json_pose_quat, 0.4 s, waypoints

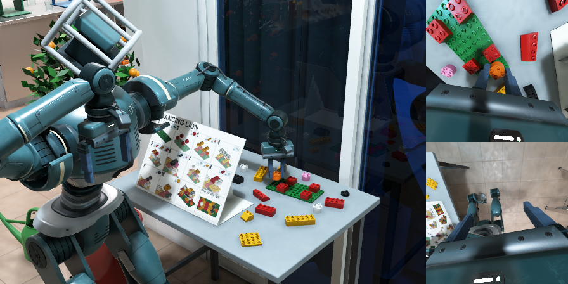R 279 -198 436, 0 0 -100, 1 -100 0, 110. L 298 606 64, 1 0 -100, -77 -63 0, 31. Base. Camera 1107 -982 988, -52 75 -41, 83 55 -3
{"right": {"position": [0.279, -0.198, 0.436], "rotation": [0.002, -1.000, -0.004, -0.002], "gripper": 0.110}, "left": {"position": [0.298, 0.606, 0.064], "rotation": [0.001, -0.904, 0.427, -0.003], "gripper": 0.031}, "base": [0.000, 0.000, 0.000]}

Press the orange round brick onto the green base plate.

{"left": {"position": [0.281, 0.635, 0.042], "rotation": [0.004, -0.911, 0.412, 0.001], "gripper": 0.000}}
